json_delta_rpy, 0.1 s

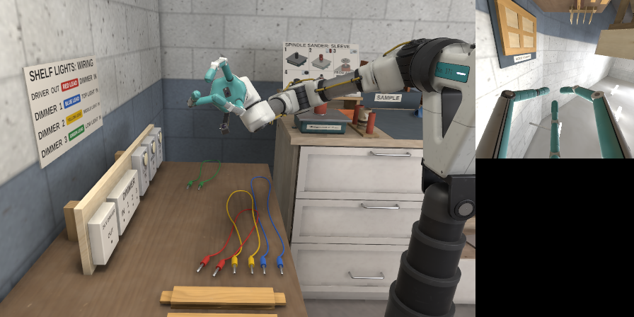R 585 143 429, 23 96 19, -90 13 41, 26, tips 0 -19 200, 17 10 200, -17 10 200. Base. Camera 542 757 529, -2 -94 -35, -100 1 3

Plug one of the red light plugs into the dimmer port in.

{"arm": {"position": {"x": -9.9, "y": -0.2, "z": -4.3}, "rotation": {"roll": -3.5, "pitch": -8.1, "yaw": 0.9}}}
